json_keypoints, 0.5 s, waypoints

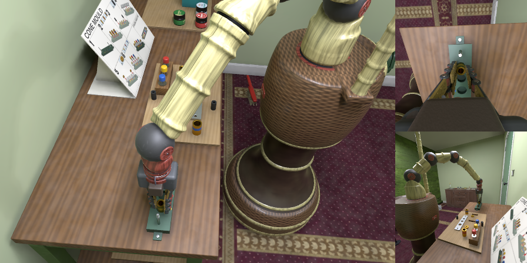R 557 499 55, 0 1 -100, 100 -5 0, 22. Base. Camera 487 881 835, -3 -64 -77, -100 -1 5
{"arm": {"points": [556.5, 498.3, 175.4, 535.9, 500.2, 55.3, 578.2, 498.1, 55.5]}, "base": [0.0, 0.0, 0.000]}

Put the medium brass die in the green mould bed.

{"arm": {"points": [556.7, 497.8, 175.3, 531.1, 500.0, 55.2, 583.5, 497.3, 55.4]}}
